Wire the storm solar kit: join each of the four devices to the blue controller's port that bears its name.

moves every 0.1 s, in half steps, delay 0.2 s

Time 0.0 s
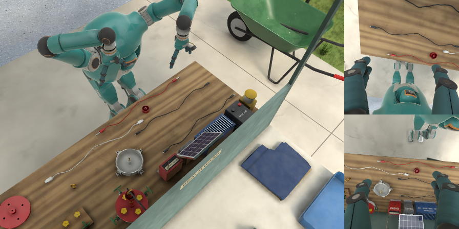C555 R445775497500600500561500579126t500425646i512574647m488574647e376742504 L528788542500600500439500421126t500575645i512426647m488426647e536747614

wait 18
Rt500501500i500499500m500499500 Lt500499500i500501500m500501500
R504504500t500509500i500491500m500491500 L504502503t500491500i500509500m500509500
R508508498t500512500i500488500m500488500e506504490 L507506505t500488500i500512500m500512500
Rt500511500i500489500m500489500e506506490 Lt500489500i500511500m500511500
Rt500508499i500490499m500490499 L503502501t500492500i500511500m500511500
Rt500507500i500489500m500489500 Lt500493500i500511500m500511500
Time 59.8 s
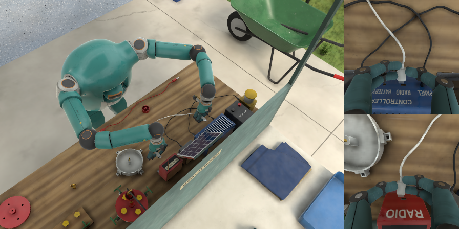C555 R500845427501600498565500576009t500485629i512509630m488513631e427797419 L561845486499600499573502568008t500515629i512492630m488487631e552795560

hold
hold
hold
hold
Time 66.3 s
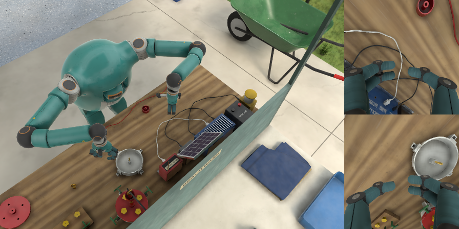C555 R436834416499600499600501496023t500479630i512519631m488520630e362785414 L517834492500600499497501600023t500520629i512480631m488480631e550787558

R418502488500534500500 L441502512500468500500e491486475
R418502488500534500500 L441502512500466500500e492488473
R417500486500536500500 L440500511501466502500e490488469
R416506489501534502500 L441506512503468501500e486488462
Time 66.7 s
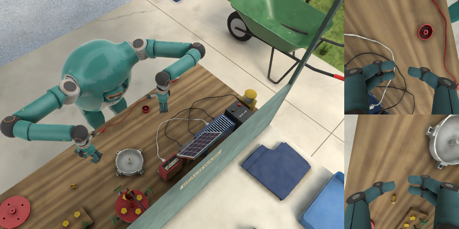C555 R418834414499600500595501470023t500479630i512519631m488520630e344780424 L504834494501600499473501596023t500520629i512480631m488480631e549785553

R415502487500534500500 L440502511500468500500
R416506489500536500500e449478569 L440506511501468502500
R418508488500534500500 L441508512501468502500
R421510489500530500500 L442508511500468500500
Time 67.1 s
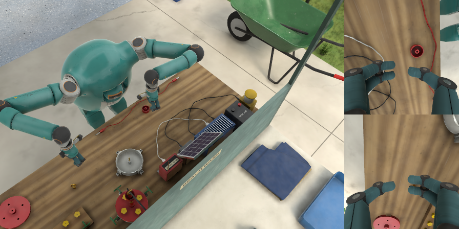C555 R399835411499600500584501446023t500479630i512519631m488520630e330772439 L490835497501600500450501587023t500520629i512480631m488480631e546782545

R424512492500522500500 L444510510500474500500
R437514494500510500500 L450512509
R451512495 L461512508
R466508496 L473510506
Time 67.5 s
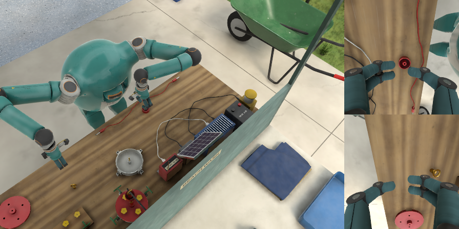C555 R382837409500600500570500428023t500479630i512519631m488520630e322768453 L477836499501600500432501574023t500520629i512480631m488480631e542779536

R480506497 L484506504
hold
hold
R500500500
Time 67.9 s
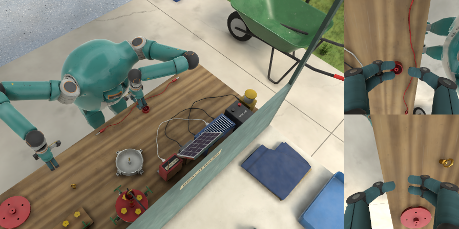C555 R374839409500600500569500428023t500479630i512519631m488520630e320767458 L471839501500600500431500573023t500520629i512480631m488480631e539779530

hold
B500501500
B500504500
L500500500 B499508500
B498512500
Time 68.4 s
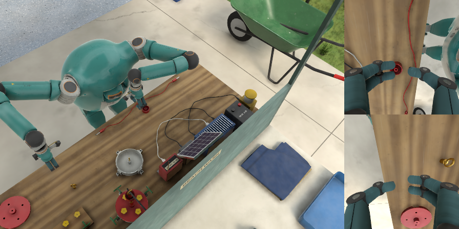C555 R374839409500600500569500428023t500479630i512519631m488520630e320767458 L471839501500600500431500573023t500520629i512480631m488480631e539779531

B498515500
B498519500
B498523500
B497526500
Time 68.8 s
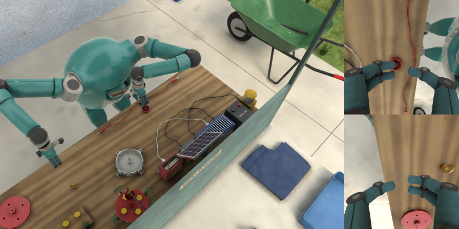C555 R377839412500600500569500428023t500479630i512519631m488520630e323767462 L474839504500600500431500573023t500520629i512480631m488480631e542779534

B496528500
B496531500
B496533500
B496535500
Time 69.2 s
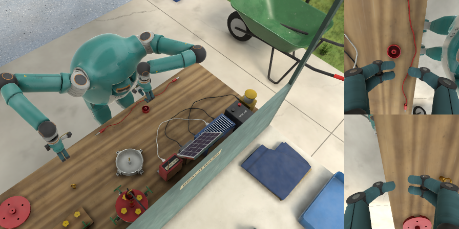C555 R385839422500600500569500428023t500479630i512519631m488520630e330767471 L482839514500600500431500573023t500520629i512480631m488480631e549779543

B496536501
B496538501
B496538500
B496538500
